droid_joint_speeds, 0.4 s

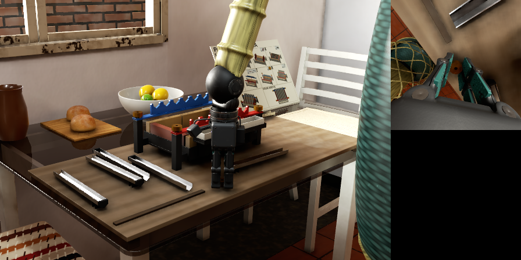R joints 131 5 19 125 -64 -20 35, 565 -98 62, 0 -1 -100, 61 -79 0, 24. Torso joints 626. Base. Camera -75 756 515, 62 -73 -30, -76 -65 2

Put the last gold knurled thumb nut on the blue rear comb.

[0.13, 0.45, 0.17, -0.03, 0.02, -0.48, -0.74, 1.00, -0.002, 0.000, 0.000, 0.000]
